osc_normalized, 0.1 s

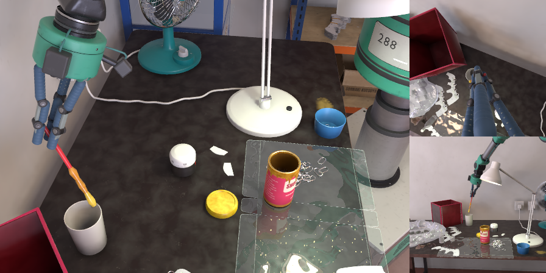R 1029 -121 268, 45 -2 -89, 30 -94 18, 13. Camera 1130 454 756, -44 -58 -68, -79 61 0

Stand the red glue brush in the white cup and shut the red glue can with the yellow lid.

[0.033, -0.013, -0.003, -0.024, -0.017, 0.044, 1.00]
